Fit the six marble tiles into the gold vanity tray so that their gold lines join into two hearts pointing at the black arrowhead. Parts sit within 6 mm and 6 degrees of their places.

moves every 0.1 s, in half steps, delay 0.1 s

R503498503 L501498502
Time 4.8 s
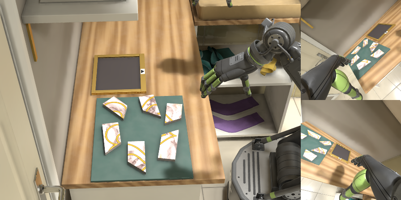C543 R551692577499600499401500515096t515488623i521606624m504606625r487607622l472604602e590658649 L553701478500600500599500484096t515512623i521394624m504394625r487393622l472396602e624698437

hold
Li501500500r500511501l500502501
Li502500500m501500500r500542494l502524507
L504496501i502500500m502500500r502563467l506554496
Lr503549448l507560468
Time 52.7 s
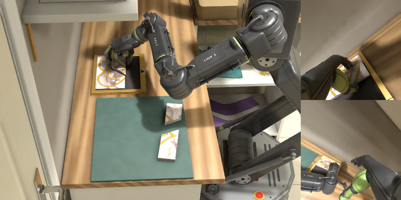C543 R499679593499600499400499510096t515488623i521606624m504606625r487607622l472604602e538649664 L470764591481598496598519502049t515486624i524423625m506423626r490457556l478459551e522729519

hold
Lt500488499i499505500m500506499
L500500500t500496500i500502500m500502500
Lt500501500i500499500m500499500
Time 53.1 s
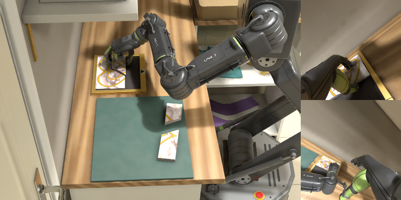C543 R499679593499600499400499510096t515488623i521606624m504606625r487607622l472604602e538649664 L470764591481598497598519502049t515487624i524422625m507423625r490457556l478459551e522730519

L500498500t500503500i500497500m500497500
L498498499t500505500i500495500m500495500
Lt500507500i500493500m500492500r500502504l500501502
L498498499t500507500i500495500m500494500r500501503l500502505
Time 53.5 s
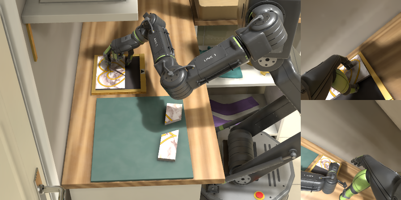C543 R499679593499600499400499510096t515488623i521606624m504606625r487607622l472604602e537649664 L469764591481598497598519503055t515489624i524419625m507419625r490457556l478458551e522730519

L496500499t500507500m500497500r500502506l500501504
L496500501r500500504
L498500499r500500504l501500502
Lt499503500r500500502
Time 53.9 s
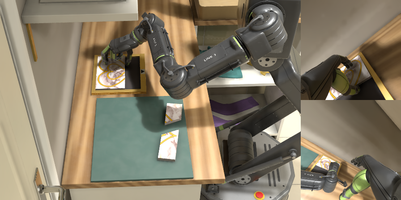C543 R499679593499600499400499510096t515488623i521606624m504606625r487607622l472604602e537649664 L468764591481598497598519503065t515494625i524414626m507414625r490459562l478460556e522729520

L504496501r500500502l500500502
L504488501r500500502l500500502
L504476501500502500500t500500499
L505464497500504500500t500497500r500501501
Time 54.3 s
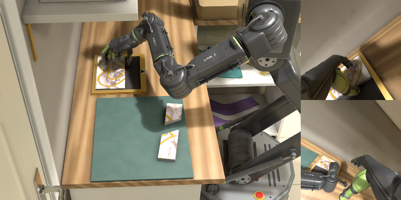C543 R498679593499600499400500510096t515488623i521606624m504606625r487607622l472604602e537649664 L468763591481598496598519503067t515496625i524414626m507414625r490459565l478460558e522729520

L507458492500510500500t500496500r500501501l501501501
L515460477500528500500e501474448
L527472464499548498500e516472411
L538486447499568496500e537472380
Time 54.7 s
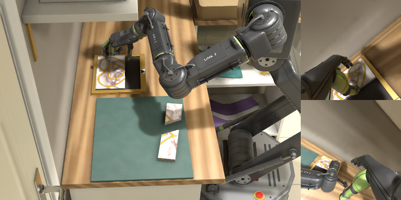C543 R499679593499600499400500510096t515488623i521606624m504606625r487607622l472604602e538649664 L470756589481598498598519492064t515493624i524414625m507414625r490460566l479461560e521725514

L548494437500584494500
L550498435500586494500
L547498441499580496500
L541498445497576495500
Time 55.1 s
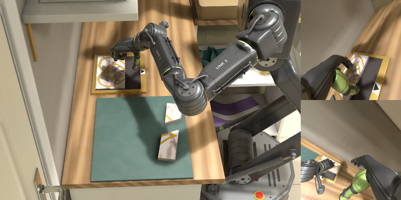C543 R499679592499600499400499510096t515488623i521606624m504606625r487607622l472604602e537649664 L479754577486599507578515439064t515493624i524414625m507414625r490460566l479461560e532718488

L538496449497572495500
L537496450499570496500
L538498449499572498500
L541498445497578497500
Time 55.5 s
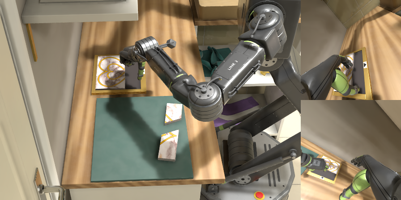C543 R499679593499600499400499510096t515488623i521606624m504606625r487607622l472604602e537649664 L488754565493599510536512407064t515493624i524414625m507414625r490460566l479461560e540710475

L546500443495582496500
L551498440495590496500
L554500437494594498500
L554502437494594500500
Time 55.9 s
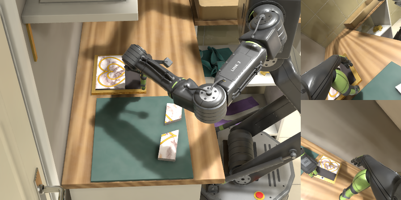C543 R499679592499600499400499510096t515488623i521606624m504606625r487607622l472604602e537649664 L498754552500600509476509403064t515493624i524414625m507414625r490460566l479461560e542710474

L555504435494596500500
L555508435494596500500e484494512
L555510435494596500500e493492504
L551512438495592503500e499488498
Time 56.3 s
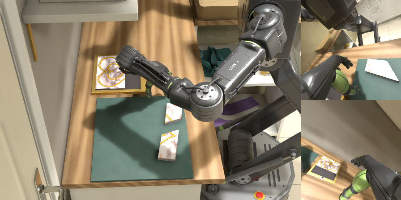C543 R499679593499600499400499510096t515488623i521606624m504606625r487607622l472604602e537649665 L509755538503600505418505442064t515493624i524414625m507414625r490460566l479461560e540709476

L548512443495582503500e500476494
L539510453495566503500e503468488
L526508468498546501500e502474492
L515506484498526499500e499482498
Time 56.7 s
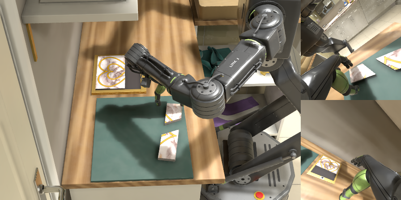C543 R499679593499600499400499510096t515488623i521606624m504606625r487607622l472604602e537649664 L519758526502600501400502498064t515493624i524414625m507414625r490460566l479461560e540704474

L509504492498512499500
hold
hold
hold
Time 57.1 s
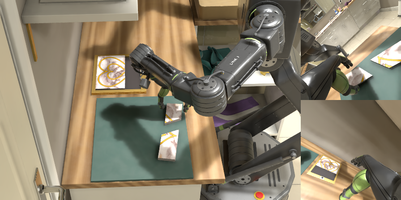C543 R498679593499600499400500510096t515488623i521606624m504606625r487607622l472604602e537649664 L521759523502600500401502511064t515493624i524414625m507414625r490460566l479461560e540702473

hold
hold
L501498504
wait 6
L504504501
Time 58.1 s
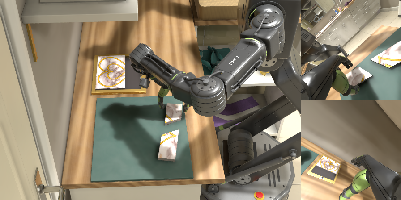C543 R499679593499600499400499510096t515488623i521606624m504606625r487607622l472604602e537649664 L521759523502600500401502511064t515493624i524414625m507414625r490460566l479461560e540702473

L504510501
L504514501
L504514501
L504512501
